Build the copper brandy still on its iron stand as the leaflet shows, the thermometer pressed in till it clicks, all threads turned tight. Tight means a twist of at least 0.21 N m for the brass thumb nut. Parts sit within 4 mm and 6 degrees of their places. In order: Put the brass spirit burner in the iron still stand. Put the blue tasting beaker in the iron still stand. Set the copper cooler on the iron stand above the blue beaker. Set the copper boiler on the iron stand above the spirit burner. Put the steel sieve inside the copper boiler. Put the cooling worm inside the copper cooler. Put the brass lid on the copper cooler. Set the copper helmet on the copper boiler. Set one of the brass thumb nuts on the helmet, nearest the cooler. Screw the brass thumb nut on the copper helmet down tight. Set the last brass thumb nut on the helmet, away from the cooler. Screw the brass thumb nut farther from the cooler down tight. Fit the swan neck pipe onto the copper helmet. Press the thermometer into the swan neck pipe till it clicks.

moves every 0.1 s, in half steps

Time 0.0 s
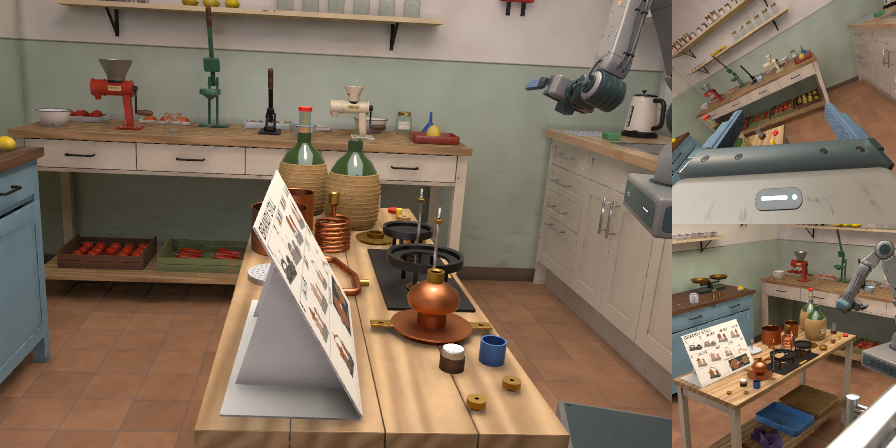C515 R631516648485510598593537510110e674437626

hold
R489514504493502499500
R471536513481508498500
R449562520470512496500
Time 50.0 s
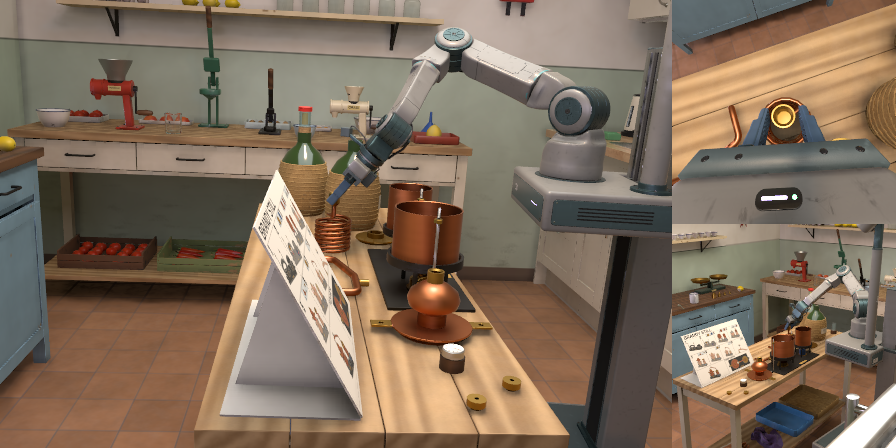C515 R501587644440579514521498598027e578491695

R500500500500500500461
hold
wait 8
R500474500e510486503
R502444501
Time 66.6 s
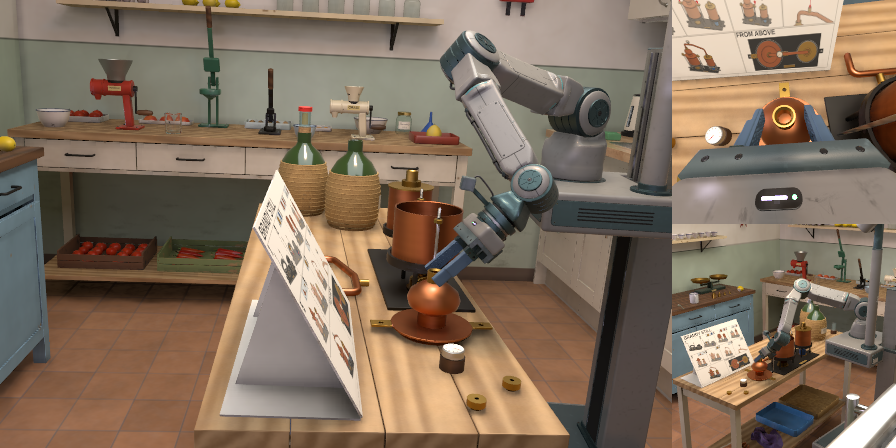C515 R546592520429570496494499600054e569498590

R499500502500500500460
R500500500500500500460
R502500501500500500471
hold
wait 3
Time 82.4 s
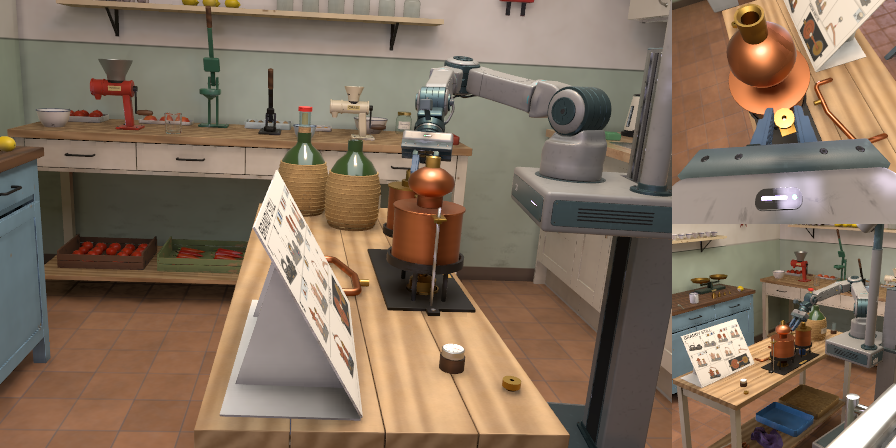C515 R549566590486573433402500520027e588508711

hold
R502504501
R502510501499500502500
R500510500
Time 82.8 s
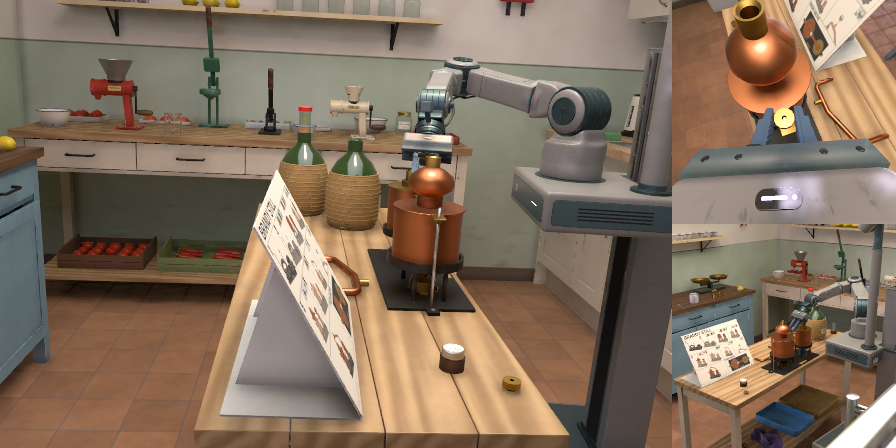C515 R550567590485573433402499520027e588508711

R500508500
R500506500
R500504500500500500510
hold
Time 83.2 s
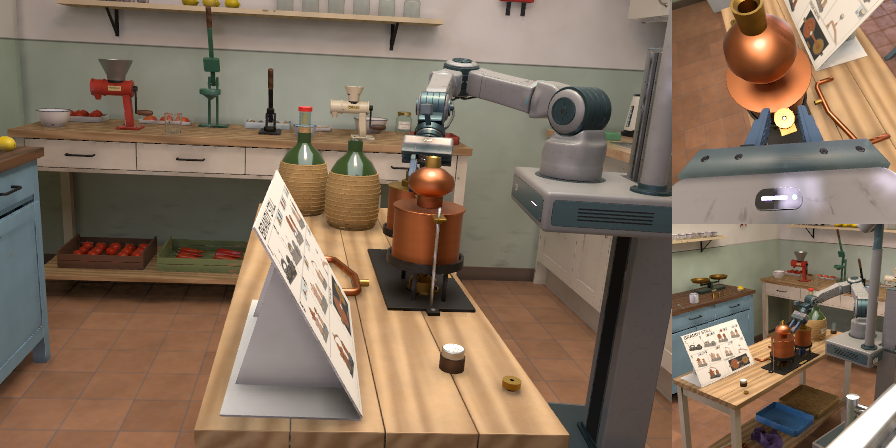C515 R550568590485573433402499520037e588509711

R500502500503500500500
R500502503514500496500
R500504503529500493500
R502506501546500491500e453416428
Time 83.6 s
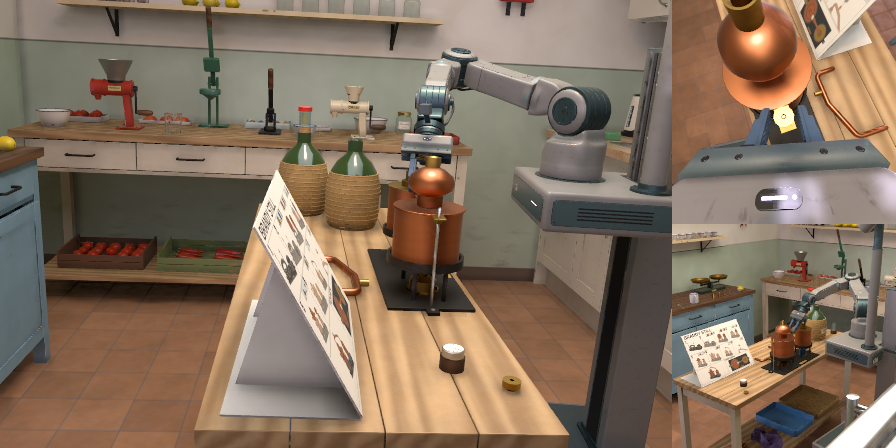C515 R550569591488582445402500520037e585503707

R500508503560500487500
R501506506564500485500
R501502506563500487500e449428377
R502498504553500489500
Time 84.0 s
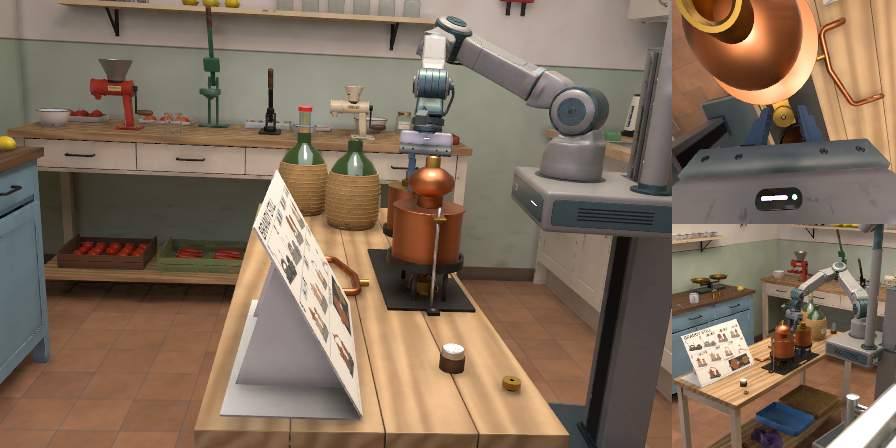C515 R550570592497599487402500520037e573484683

R502498504540500492500
R502498504521500497500
hold
hold
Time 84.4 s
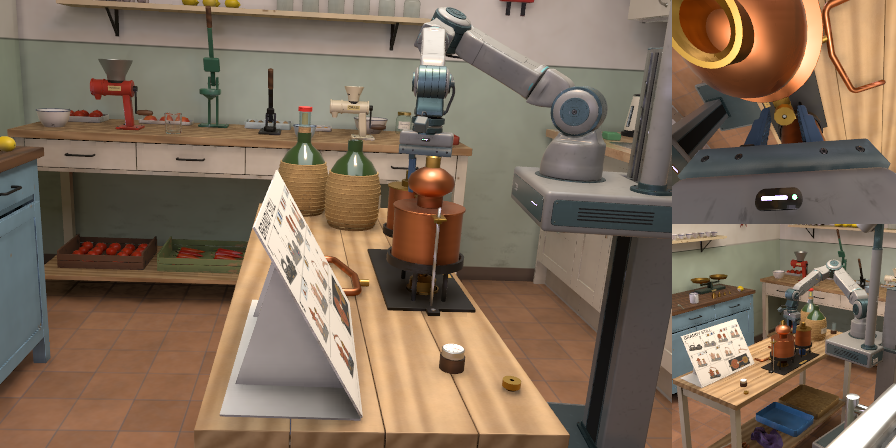C515 R550569593500600500402500520037e569480672

hold
R498502499500500500485
R498502499501508498500
R500502500501544498500e504490493
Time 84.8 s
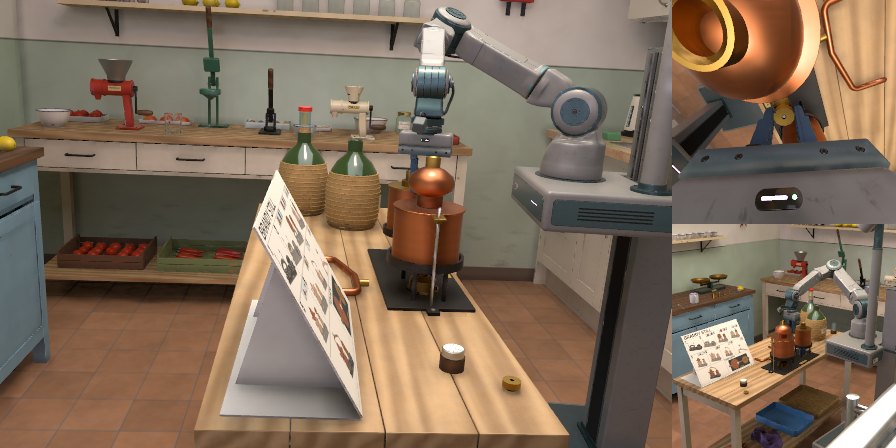C515 R550569592500600501404500526027e569480672

R500502500500584500500
R500500500500604500500e514466483
R500500500500606500500
R500500500500606500500e515464479
